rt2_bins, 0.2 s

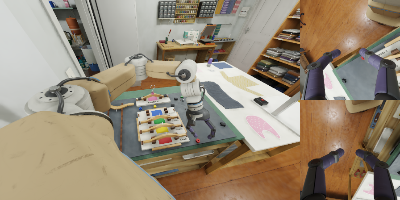R 376 -246 230, 0 -1 -100, 28 96 -1, 24, tips 0 -21 146, 0 20 147. L 401 83 213, 0 -52 -85, -34 80 -49, 41, tips 0 29 146, 0 -28 147. Base. Head 50 43. Camera 70 64 650, 46 56 -68, 77 -64 0

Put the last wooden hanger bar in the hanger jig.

0 128 128 128 128 128 128 207 128 128 128 128 128 128 125 135 127 130 127 126 171 128 128 128 128 128 128 128 128 128 128 128
